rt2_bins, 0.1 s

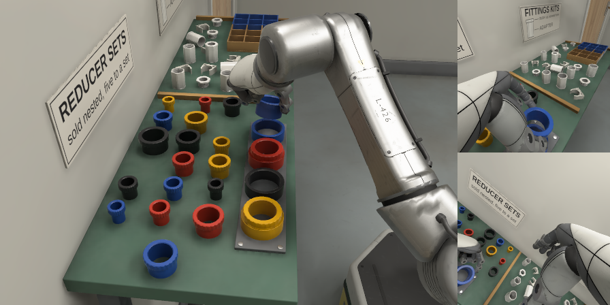R 558 -45 314, 0 0 -100, 100 0 0, 104, tips 9 -10 133, 25 112 135, 7 113 135, -11 113 131. L 572 69 77, -31 -40 -86, -79 61 0, 33, tips 13 -15 134, 18 -81 135, 7 -49 68, -11 -47 60. Camera 631 741 469, 2 -79 -61, -100 -2 0

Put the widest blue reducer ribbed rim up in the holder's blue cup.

0 128 128 128 128 128 128 0 128 128 128 128 128 128 128 128 128 128 128 128 129 132 127 117 136 127 211 128 128 128 128 128 128 128 128 128 128 128 128
